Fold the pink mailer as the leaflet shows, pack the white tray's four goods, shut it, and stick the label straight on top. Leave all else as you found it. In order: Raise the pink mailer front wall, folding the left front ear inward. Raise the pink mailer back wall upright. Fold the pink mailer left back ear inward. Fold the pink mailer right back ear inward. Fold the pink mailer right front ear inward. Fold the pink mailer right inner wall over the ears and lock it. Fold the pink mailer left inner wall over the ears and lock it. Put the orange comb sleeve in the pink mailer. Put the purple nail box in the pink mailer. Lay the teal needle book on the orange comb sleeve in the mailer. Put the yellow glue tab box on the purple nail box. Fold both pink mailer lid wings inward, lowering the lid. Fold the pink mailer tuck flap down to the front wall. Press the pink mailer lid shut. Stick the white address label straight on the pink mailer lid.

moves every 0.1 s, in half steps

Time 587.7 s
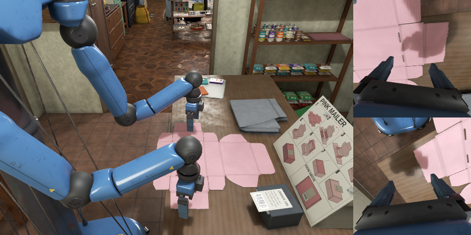C534 R506671379500600500530500595094e430631361 L515672489500600500530500595094e444639463

hold
B499502502
B498509507
B496517513
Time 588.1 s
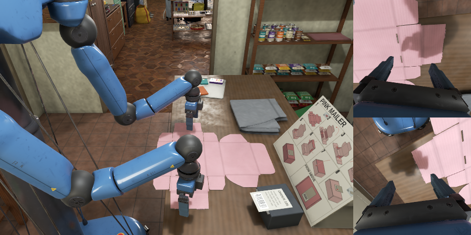C534 R506671382500600501529499596094e430631363 L514671493500600501529499596094e444639465

B493526520
B490532525
B489538530
B488541532
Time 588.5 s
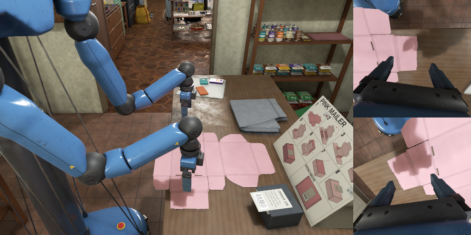C534 R508671404500600500522500597094e434631380 L509672515500600500522500598094e440639483

B487544534
B487544535
B488542534
B489539532
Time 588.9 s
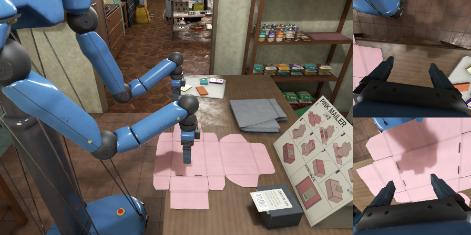C534 R508671438500600500512500599094e437631406 L496672549500600500512500599094e432639509

B490535528
B491530524
B493523518
B496515512
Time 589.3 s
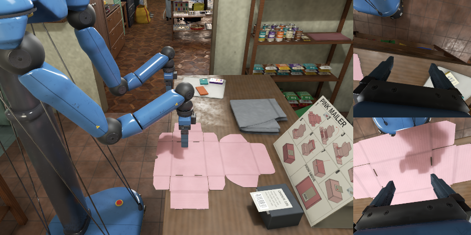C534 R505671463500600500504500600094e437631424 L485672573500600500504500600094e424639526

B499506506
hold
hold
hold
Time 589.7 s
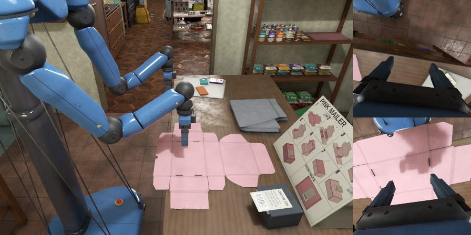C534 R505672463500600500503500600094e437631426 L485672573500600500503500600094e423639528

hold
hold
hold
hold
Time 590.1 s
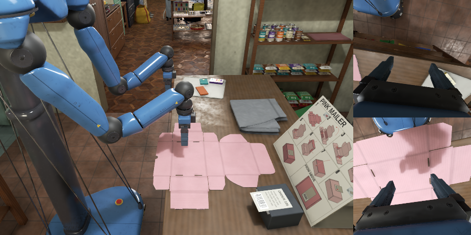C534 R505671464500600500503500600094e437631426 L484672574500600500503500600094e423639528

hold
hold
hold
R498506501e500508500 L498508501e500508500
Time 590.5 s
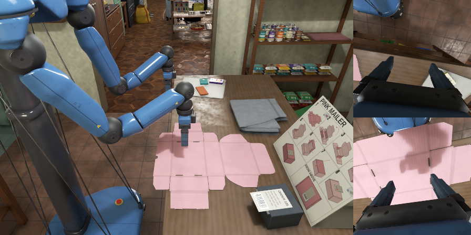C534 R505672464500600500503500600094e437631426 L484672573500600500503500600094e423639528

R498520501e500522500 L498522501e500522500
R500532500e500532500 L500530500e500532500
R502530499e500530500 L502528499e501530502
R502516499e500518500 L502514499e501518502
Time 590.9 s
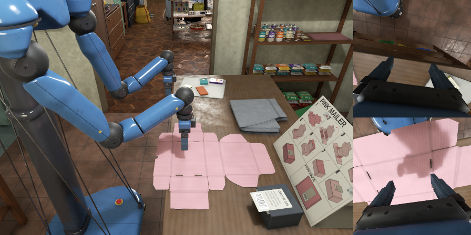C534 R505678464500600500503500600094e437637426 L484678573500600500503500600094e423644528

R500502500
hold
hold
hold
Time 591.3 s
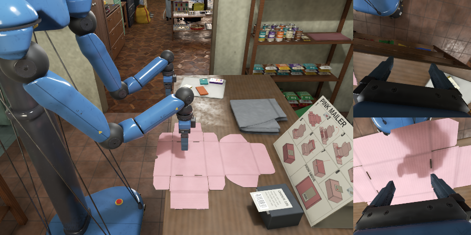C534 R505678464500600500503500600094e437638427 L484678573500600500503500600094e423645528

R510512469500500480500 L497506464491502484500
R523524439498500461500 L491508423478506471500
R521526431498498457500 L482506394462504469500
R519522441499498459500 L477504378448500473500
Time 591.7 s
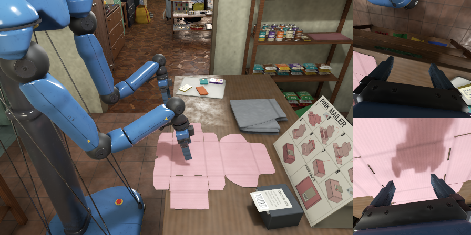C534 R509682452526597499502500600094e426643419 L482680555519596479507520598094e413648522

R513524461499500474500 L476504370436496481500
R507528481499500489500 L477504369428492487500
R506532493 L476504372423492496500
R502530499 L475502375419496502500
